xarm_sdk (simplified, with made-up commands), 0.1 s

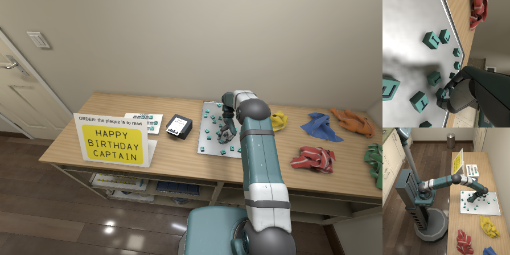R 536 66 22, -42 51 -75, -59 -78 -21, 8, tips 15 31 124, 15 63 125, 7 45 63. Base. Camera 16 182 747, 63 7 -77, 12 -99 0
arm.set_servo_cartesian([536.1, 66.2, 21.9, -164.4, 39.1, -26.9])
arm.set_gripper_position(71)
arm.move_thumb(15.2, 30.8, 124.0)
arm.move_index(15.3, 62.9, 125.3)
arm.move_middle(6.7, 44.7, 62.6)
base.move(0.0, 0.0, 0.0)

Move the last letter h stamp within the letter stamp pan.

arm.set_servo_cartesian([536.0, 66.1, 21.7, -164.2, 39.2, -26.8])
arm.set_gripper_position(99)
arm.move_thumb(15.3, 28.1, 123.9)
arm.move_index(16.3, 65.8, 125.3)
arm.move_middle(6.7, 44.1, 62.7)
